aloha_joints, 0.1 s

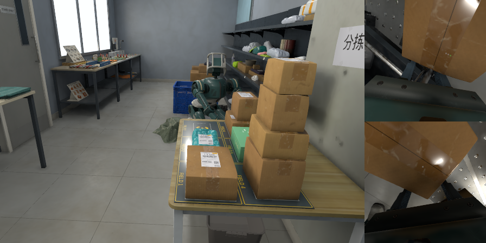R joints 59 0 -114 40 86 -54 9, 474 -53 233, -3 -3 -100, 64 -77 0, 74. L joints 60 11 -121 43 65 -30 -32, 566 153 226, 38 1 -92, -92 9 -38, 44. Torso joints 20. Base. Camera 2244 -1323 1307, -87 37 -34, 39 92 3
[1.051, 0.186, -2.116, 0.753, 1.132, -0.522, -0.558, 0.40, 1.029, -0.004, -1.994, 0.701, 1.494, -0.946, 0.155, 0.68, 0.020, 0.000, 0.000, 0.000]

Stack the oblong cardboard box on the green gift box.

[1.050, 0.171, -2.116, 0.763, 1.108, -0.535, -0.522, 0.40, 1.014, -0.053, -1.975, 0.610, 1.508, -0.956, 0.105, 0.68, 0.020, 0.000, 0.000, 0.000]
